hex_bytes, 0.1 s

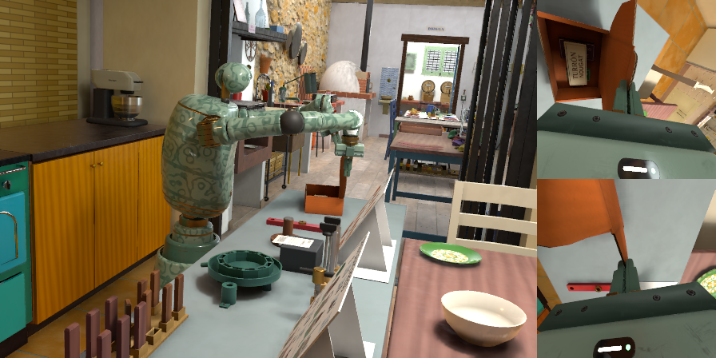R 341 400 2067, 1 100 3, 100 -1 -6, 2. L 335 330 2282, 45 89 -2, 89 -45 -5, 2. Base. Camera 1372, 1 21 98, 100 -7 0

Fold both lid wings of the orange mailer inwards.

800800800800800800FFF7FE7D68087277EC7F5FF0800800800
